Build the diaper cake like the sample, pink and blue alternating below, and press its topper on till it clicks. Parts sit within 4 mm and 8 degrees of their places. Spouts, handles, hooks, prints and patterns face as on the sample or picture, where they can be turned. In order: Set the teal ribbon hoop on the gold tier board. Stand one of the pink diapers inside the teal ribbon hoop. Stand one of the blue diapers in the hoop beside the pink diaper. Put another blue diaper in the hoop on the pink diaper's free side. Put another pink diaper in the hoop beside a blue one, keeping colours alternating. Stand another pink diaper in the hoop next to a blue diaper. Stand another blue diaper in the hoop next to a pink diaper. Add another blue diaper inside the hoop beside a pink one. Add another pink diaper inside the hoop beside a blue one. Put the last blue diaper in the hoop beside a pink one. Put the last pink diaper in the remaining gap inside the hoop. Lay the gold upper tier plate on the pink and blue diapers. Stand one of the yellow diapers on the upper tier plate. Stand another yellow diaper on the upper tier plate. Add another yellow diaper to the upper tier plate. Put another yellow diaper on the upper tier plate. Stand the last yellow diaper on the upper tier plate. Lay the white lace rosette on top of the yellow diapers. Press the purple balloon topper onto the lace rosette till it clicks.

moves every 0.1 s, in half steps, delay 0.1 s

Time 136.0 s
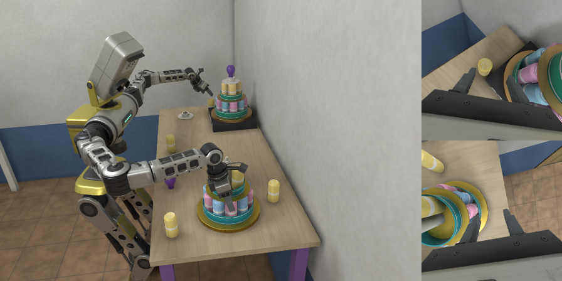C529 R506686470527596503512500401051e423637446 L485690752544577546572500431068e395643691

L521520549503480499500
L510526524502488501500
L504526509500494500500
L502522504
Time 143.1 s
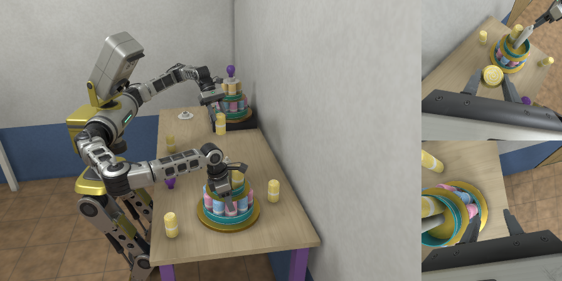C529 R506686470527596503512500401051e423637446 L502652569532577445414500449044e451627664

L518484395500528500497
L515484396500530500497
L515484396498530499497
L517484397498530499497
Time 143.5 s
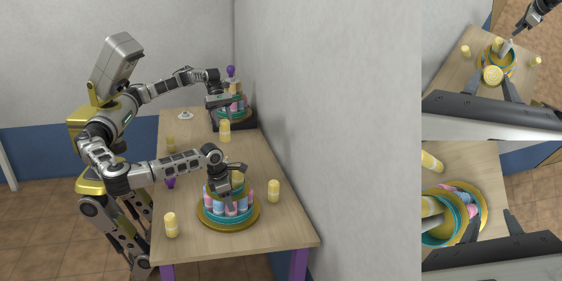C529 R506686470527596503512500401051e423637446 L505648546519577439405500470044e463626644

L517486397498528499497
L516490403498526499500
L513498416500524500500
L511510440500518500500
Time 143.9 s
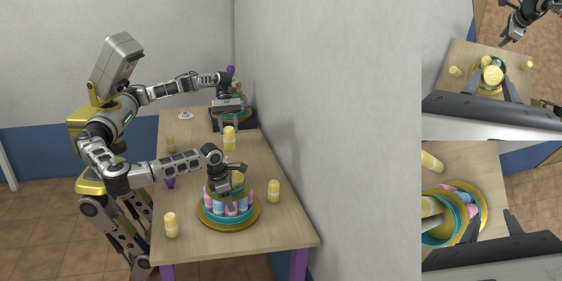C529 R506686470527596503512500401051e423637446 L509646524505577436400500492044e468625620

L506518465498510499500
L505520487499504497500
L504518498
L502512501500500500500
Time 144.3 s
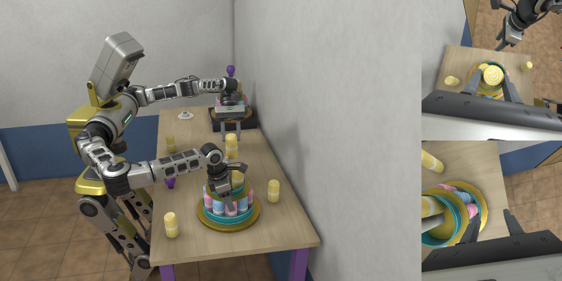C529 R506686471527596503512500401051e423637446 L510649517501577436400501499044e468627608

hold
L499500502
hold
hold
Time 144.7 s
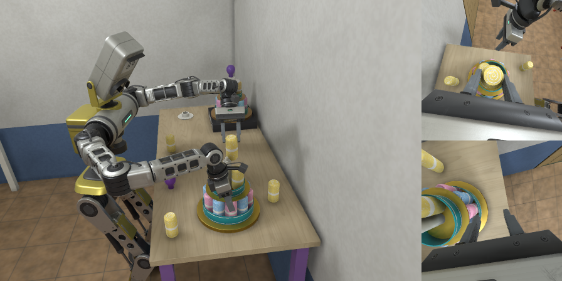C529 R506686470527596503512500401051e423637446 L510650517501577436400500499044e468628608

L500510500
L502520501
L502526501499500502500
L500528500
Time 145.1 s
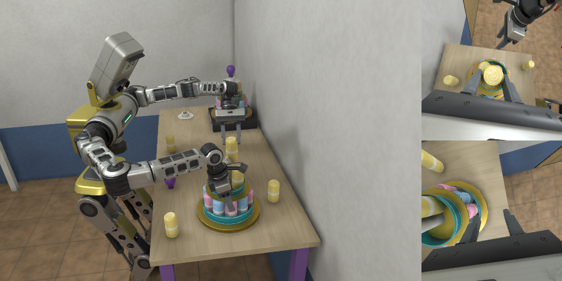C529 R506686470527596503512500401051e423637446 L510653517501577436400500499044e469629609

L500540500
L500550500499500502500
L500554500
L500554500
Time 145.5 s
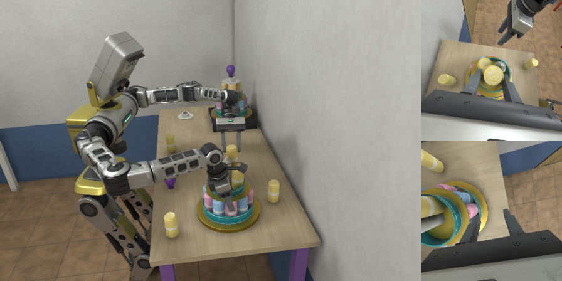C529 R506686470527596503512500401051e423637446 L510663517500576435400499499044e469634611

L499556502
L500552500
Re500502500 L500540500e501512503
L500528500
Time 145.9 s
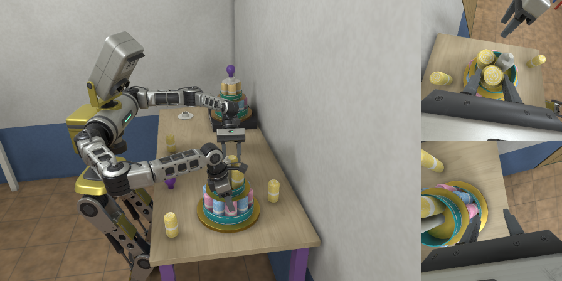C529 R506686471527596503512500401051e423637446 L510674517500576435400499499044e470641612

L500518500
L500516500
hold
hold
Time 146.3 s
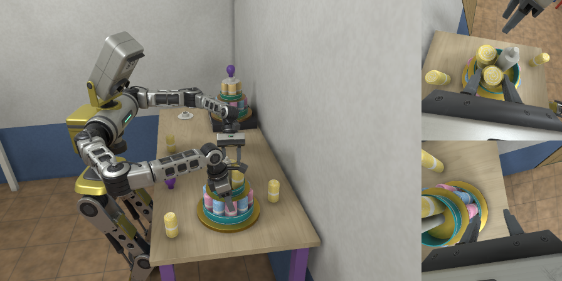C529 R506686470527596503512500401051e423638446 L510679517500576435400499499044e470642612

hold
R500488500 L500500500500500500510
R500472500 L500498500500500500507
R500452500 L500486500
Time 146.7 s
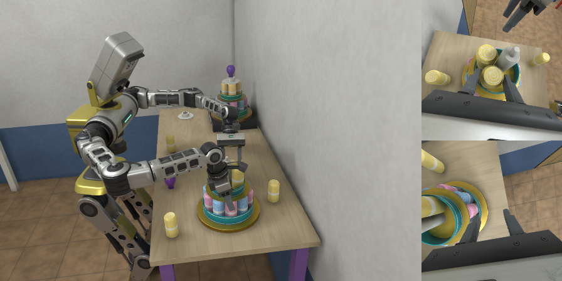C529 R506685470527596503512500401051e423637446 L510679517500576435400499499054e470642612

R502438501 L500468500
R499430502 L498454503501500498500
R500430500 L498448508
R500442500 L490456526
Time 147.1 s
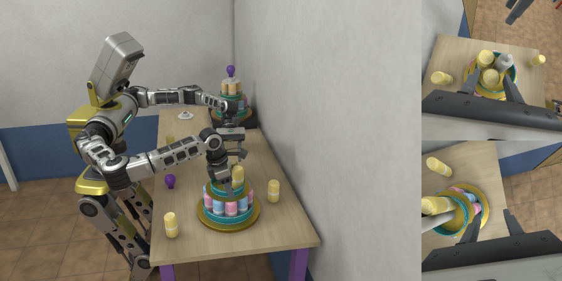C529 R506671471527596503512500401051e424633447 L510671518500576436400500499051e470639613

R500458500 L481470546
R499470502 L478486552
R500480500e504484505 L481496546
R501492498 L486500533
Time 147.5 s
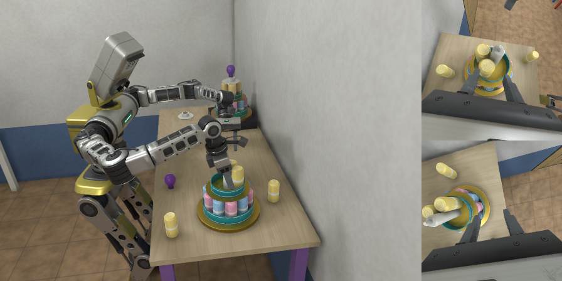C529 R506662471527596503512500401051e425629448 L506665527501576436400500499051e470636622

L491502520
R500500500 L495502509
hold
hold
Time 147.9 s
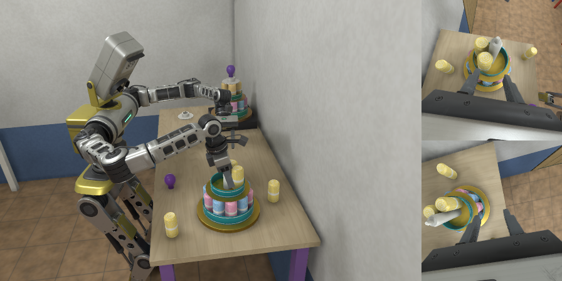C529 R506661470527596503512500401051e425627448 L504666531500576436400500499051e469636628

hold
B500500505
B500500519
R501500503 L501500503 B500500536
L502500505 B500500550
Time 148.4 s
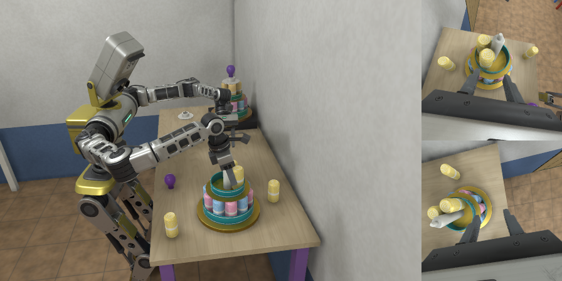C529 R510661475527596504516500401051e428627449 L505666536503577436400500495051e467636630

R502500504 B500500557
B500500556
L500500500 B500500547
B500500531
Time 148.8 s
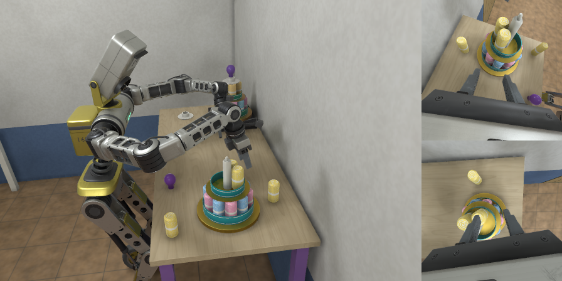C529 R523661500525596508532500405051e446627460 L508666559514576437402500479051e455636645

R499500497
R498500495 L500500496
hold
hold
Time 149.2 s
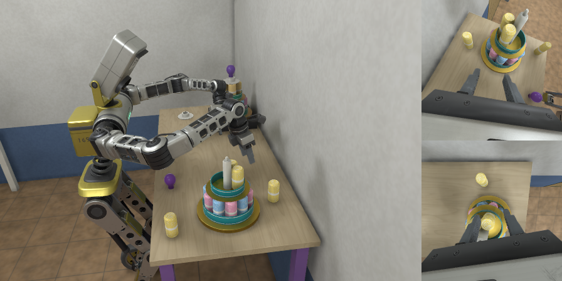C529 R525661504525596509535500406051e452627464 L508666563516576437403500475051e451636649

hold
R509508505502496497517 L487504511500502500517
R519518511503492495500 L473508524500506500500
R530530519503488490500 L457514540500512500500
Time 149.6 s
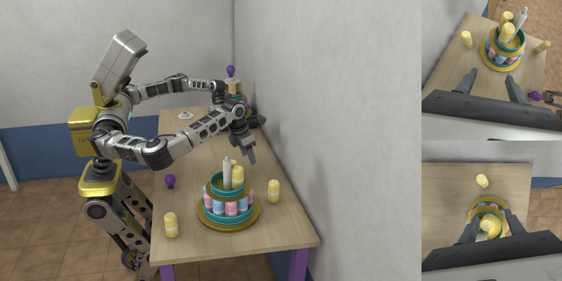C529 R526663505526596511537500407068e451628463 L506666565515577437403500476068e450636650

R541540525506482485500 L443518553500516500500
R549548530510478483500 L432522563500516500500
R556550534511476481500 L428522567500518500500
R557552537512474479500 L424524569500520500500
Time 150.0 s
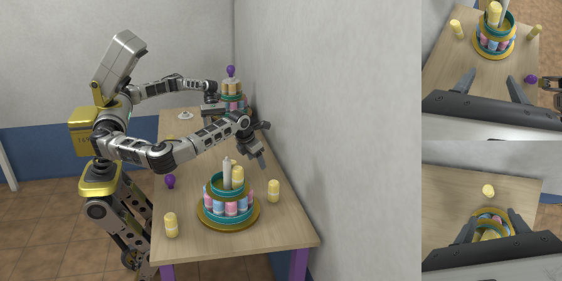C529 R536672511534592520550500413068e454633465 L493670577508576436401500487068e443640663

R555554536514474480500 L424524569500520500500
R554556535513476482500 L424524569501520503500
R552554534514476483500 L424524569501520503500
R545552530513478485500 L424524569500520500500
